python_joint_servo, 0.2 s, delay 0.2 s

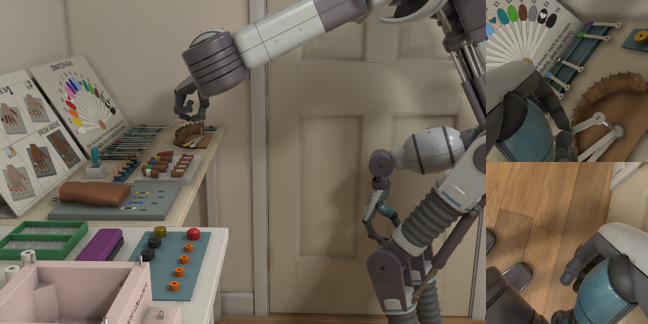R joints -9 13 -16 108 3 -75 8, 166 -155 446, -62 -13 -77, 75 17 -63, 37, tips 21 29 153, 30 87 155, 6 87 154. L joints 77 52 -69 116 28 -83 66, 695 232 855, -1 15 -99, -99 -13 -1, 0, tips 24 -45 133, 27 -70 135, 9 -54 85. Torso joints 463. Base. Camera -383 1488 1204, 55 -79 -28, -82 -57 -2
right.servo_j([-0.151, 0.229, -0.287, 1.891, 0.045, -1.306, 0.135])
right.gripper.move(0.037)
right.move_thumb(0.021, 0.029, 0.153)
right.move_index(0.030, 0.087, 0.155)
right.move_middle(0.006, 0.087, 0.154)
left.servo_j([1.351, 0.911, -1.201, 2.029, 0.495, -1.457, 1.157])
left.gripper.move(0.000)
left.move_thumb(0.024, -0.045, 0.133)
left.move_index(0.027, -0.070, 0.135)
left.move_middle(0.009, -0.054, 0.085)
torso.move(0.463)
base.move(0.000, 0.000, 0.000)

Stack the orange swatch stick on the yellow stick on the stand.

right.move_thumb(0.022, 0.029, 0.153)
right.move_index(0.030, 0.087, 0.154)
left.servo_j([1.346, 0.912, -1.201, 2.025, 0.489, -1.450, 1.158])
left.move_thumb(0.024, -0.047, 0.133)
left.move_index(0.027, -0.068, 0.134)
left.move_middle(0.009, -0.054, 0.086)
